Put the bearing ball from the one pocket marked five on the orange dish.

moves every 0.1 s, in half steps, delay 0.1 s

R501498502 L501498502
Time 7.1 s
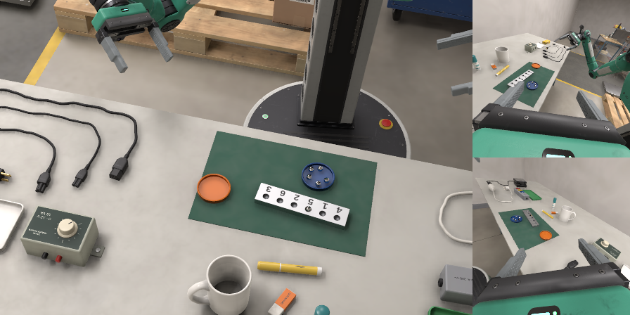C552 R457730492552538423432465436110e455777593 L602715479405532497495495600110e707758528

R511500494504502501500
R529502484509506501500
R548506472516512503500
R561510461523516505500
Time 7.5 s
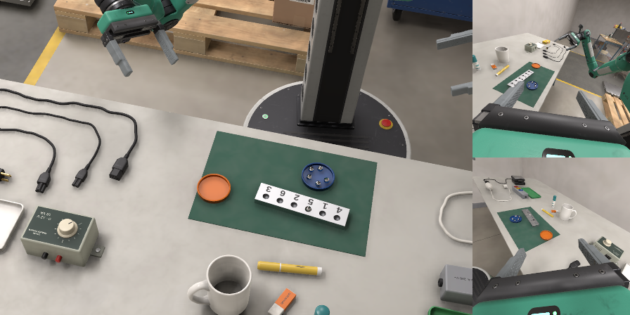C552 R461731489549542424430467437110e454776592 L602715479405532497495495600110e707758528

R569512454527516506500e462464462
R574514451529518505490e461456445
R580516449531520505500e462450430
R580516449531518505486e470450415
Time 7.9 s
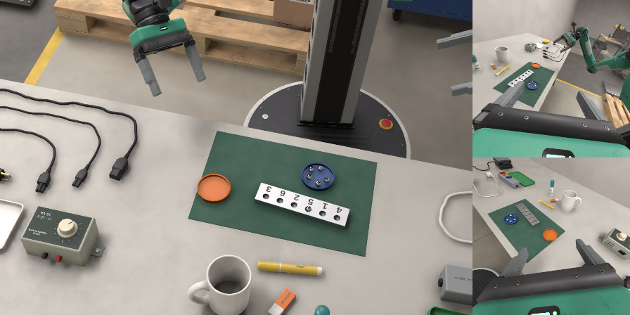C552 R479735477535562430422479442100e445766581 L602715479405532497495495600110e707758528

R578516449529518505500e487458397
R576518450529520505487e508470384
R578520449529520505500e531480376
R580520449529518505487e544480376
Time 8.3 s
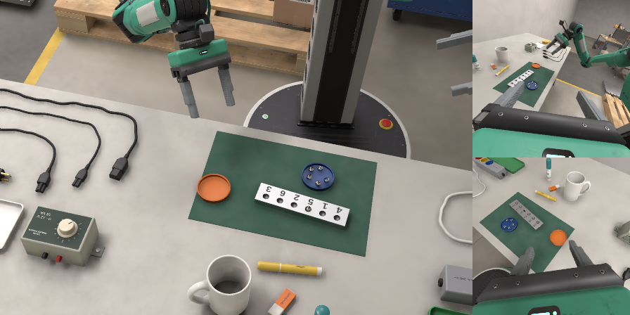C552 R493739467525576440415487449073e444760564 L602715479405532497495495600110e707758528

R581520451529518505500e534462386
R579522451531518505487e527442395
R575524452531518505500e527436403
R575526452529518505487e537436406
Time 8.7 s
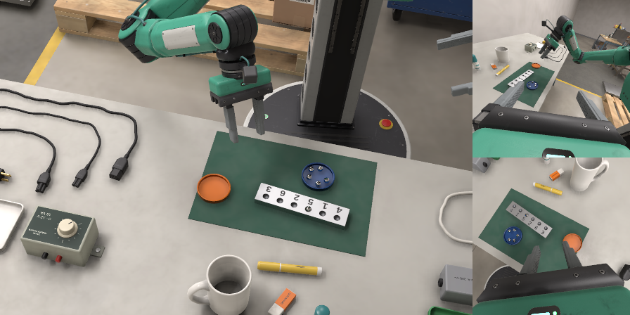C552 R512745454513590459408495461047e453748533 L602715479405532497495495600110e707758528

R575530452529518505500e543438412
R575532452528518503494e552436416
R574538455530518503500e556434421
R570544456530518503500e567452430
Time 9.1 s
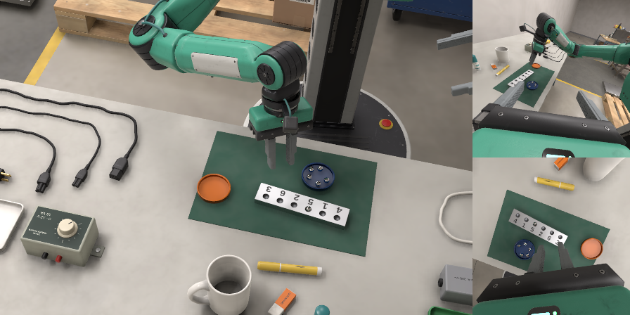C552 R528753443504598479404499474027e463734515 L602715479405532497495495600110e707758528

R561544461527518504500e571462439
R553544468524516503500e571480452
R535536478518512503500e557496469
R522528489513508500500
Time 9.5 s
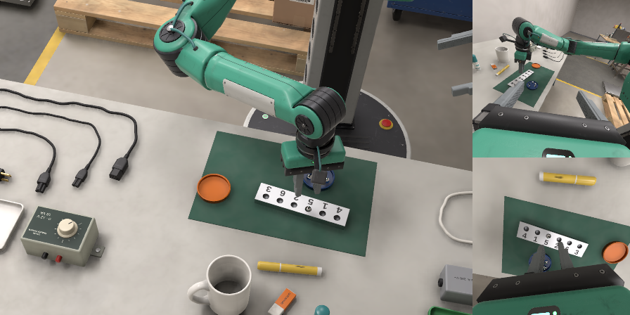C552 R538762436500600495401500485027e475729506 L602715479405532497495495600110e707758528

R511516496506504500500
R504508499
R502502499500500500500
hold
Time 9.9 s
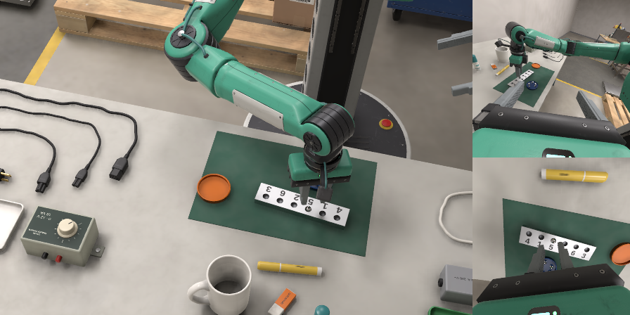C552 R540765434500600500401500487027e480729503 L602715479405532497495495600110e708758528

hold
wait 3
R497496505
hold
hold
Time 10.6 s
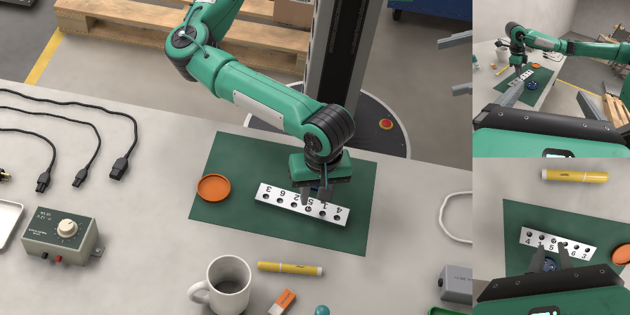C552 R540765434500600500401500487027e480729503 L602715479405532497495495600110e708758528

R499498503
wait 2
R496506501
R493520498
R493530498
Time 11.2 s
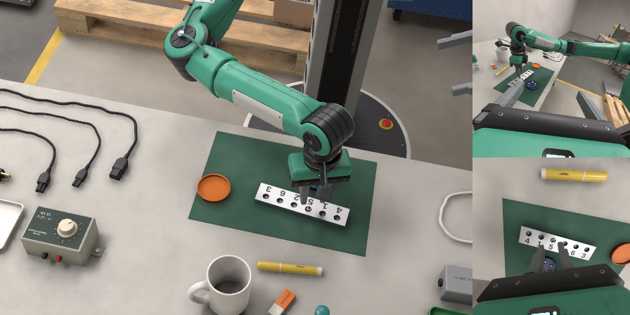C552 R540765434500600500401500487027e480730503 L602715479405532497495495600110e708758528

R496532499
R498524501
R498516501
hold
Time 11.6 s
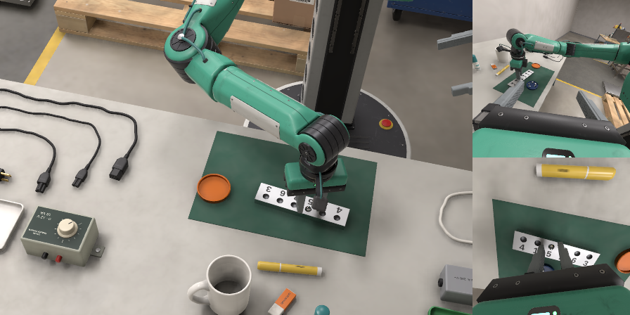C552 R539772433500600500401500487027e480732504 L602715479405532497495495600110e708758528

R499502503
R499502503500500500473
hold
hold
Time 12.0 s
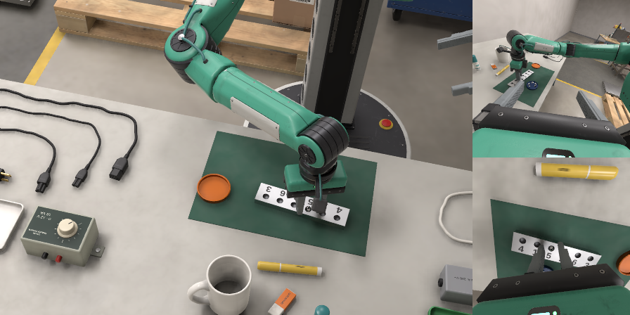C552 R539773433499600500401499487026e480732504 L602715479405532497495495600110e708758528

hold
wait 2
R501490502
R497476503499502498500
R481460506494506500500
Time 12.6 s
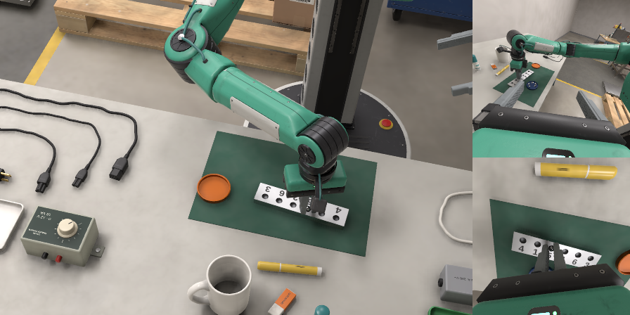C552 R539772433499600500401499487011e480732504 L602715479405532497495495600110e708758528

R460452513485510501500 L499498504
R433460520481514500500
R412474527479518501500
R402488528477518501500
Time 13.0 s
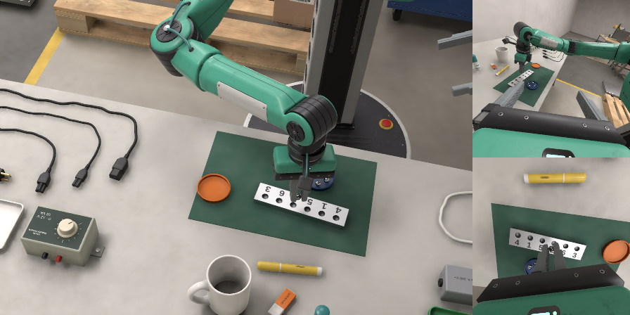C552 R531764436499600491400499494011e470730509 L602715479405532497495495600110e708758528

R398496529477518501500
R398506529479518501500
R404512527479516501500
R418518525482514502500
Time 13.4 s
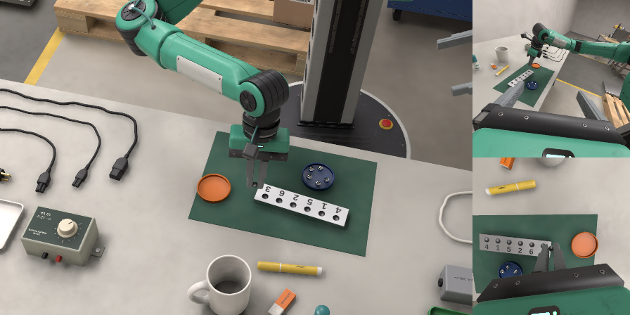C552 R506764442496596473400499510011e447731529 L602715479405532497495495600110e708758529

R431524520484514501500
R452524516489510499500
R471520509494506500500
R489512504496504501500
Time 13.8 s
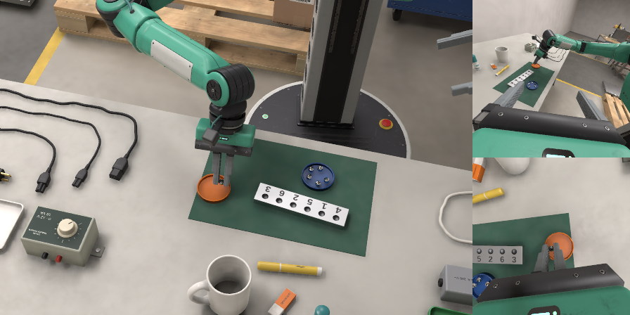C552 R493769446493593463402500518011e440732540 L602715479405532497495495600110e708758528

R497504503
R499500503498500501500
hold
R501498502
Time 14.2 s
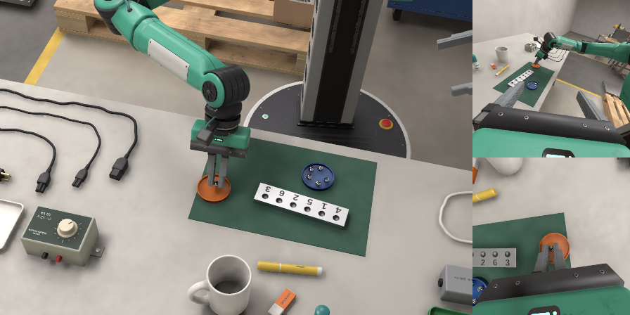C552 R492770446492592462402500520011e439732541 L602716479405532497495495600110e708758528

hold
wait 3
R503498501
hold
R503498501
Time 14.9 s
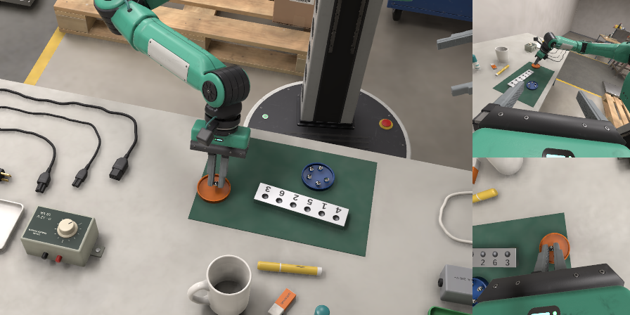C552 R492770446492592462402500519011e440732540 L602715479405532497495495600110e708758528

hold
hold
R496508506
R492518507
R494518506
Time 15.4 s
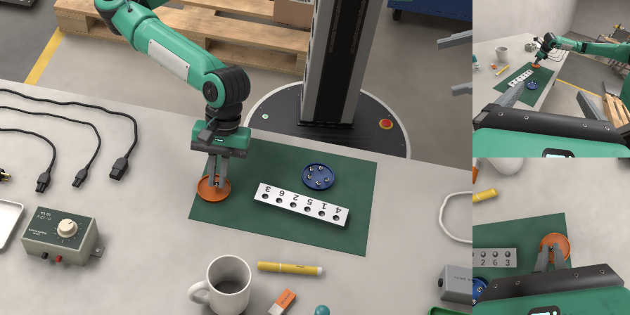C552 R492771447492592462402500520011e439732541 L602716479405532497495495600110e708758528

R497512503
hold
hold
hold
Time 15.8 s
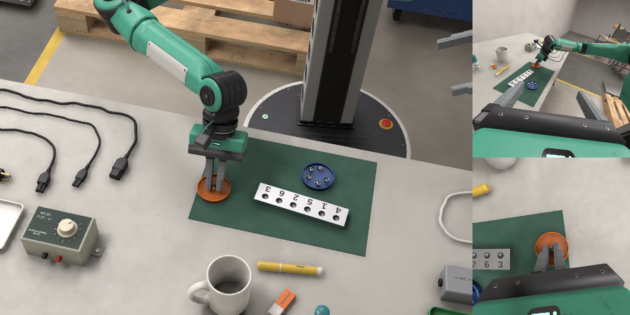C552 R491774447492592462402500519011e439733542 L602716479405532497495495600110e708758528

R501498502500500500514
hold
hold
hold
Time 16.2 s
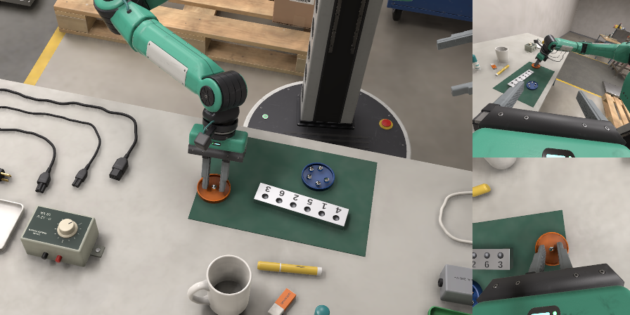C552 R491774447492592462402500520025e439733542 L602715479405532497495495600110e708758528

R501490504
R502474508
R501454510500500500521
R502434514
R504416518500500500540
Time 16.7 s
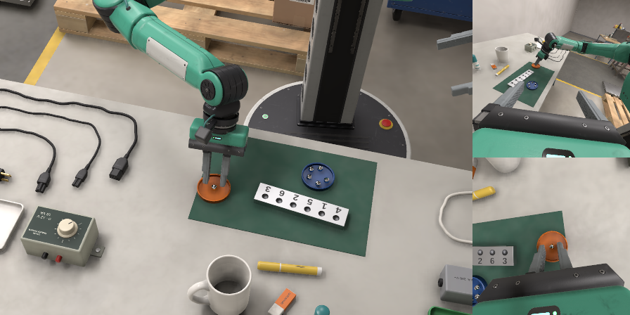C552 R491767448492592462402500520034e438730542 L602715479405532497495495600110e708758528

R502408520500500500526
R502412518500500500531
R503422516
R504438513500500500519
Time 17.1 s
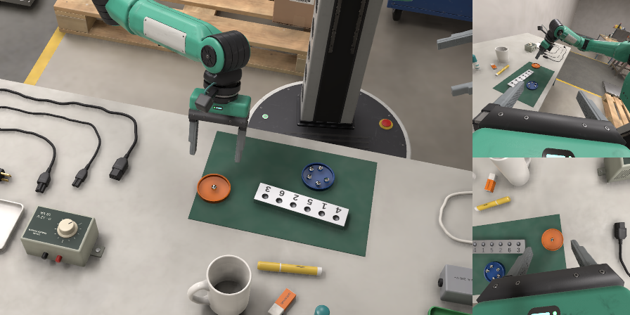C552 R491751452492592462402500520091e437725541 L602715479405532497495495600110e708758528

R503458510
R502476506
hold
hold
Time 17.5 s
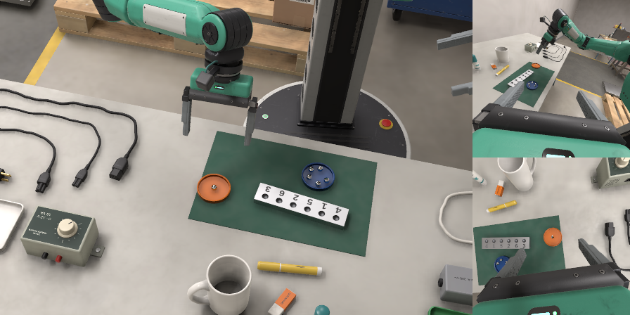C552 R492741454492592461402500520110e437722539 L602716479405532497495495600110e708758528

hold
hold
hold
hold
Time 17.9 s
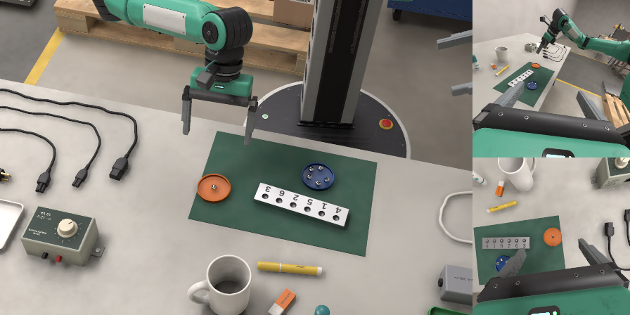C552 R492741454492592462402500520110e437722539 L602715479405532497495495600110e708758528

hold
hold
hold
hold
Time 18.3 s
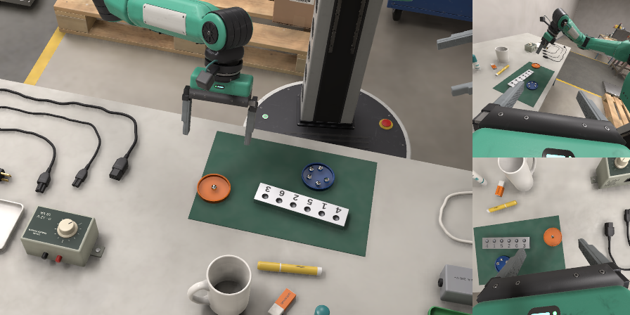C552 R492741454492592462402500520110e437722539 L602715479405532497495495600110e708758528

hold
hold
hold
hold
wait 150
done
